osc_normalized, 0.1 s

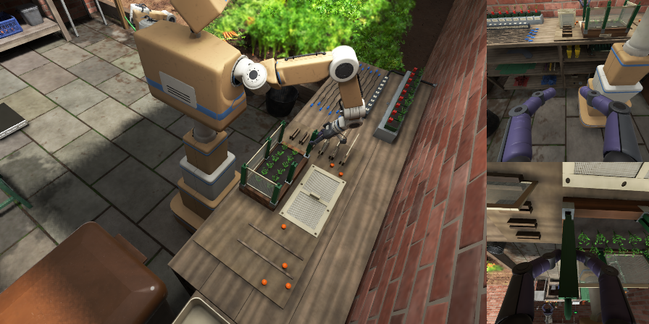R 219 -515 196, -2 50 -87, -100 -1 2, 14, tips 0 -15 144, 0 15 145. L 370 339 239, 1 -86 -51, -100 -1 0, 38, tips 0 28 146, 0 -27 146. Base. Camera -676 -675 1073, 52 32 -79, 57 -82 4

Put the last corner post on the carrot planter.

[0.000, -0.002, -0.014, -0.002, -0.006, 0.000, 1.00, 0.000, 0.000, 0.000, 0.000, 0.000, 0.000, 0.000, 0.000, 0.000, 0.000, 0.000, 0.000, 0.39, 0.000, 0.000, 0.000, 0.000, 0.000, 0.000, 0.000, 0.000, 0.000]
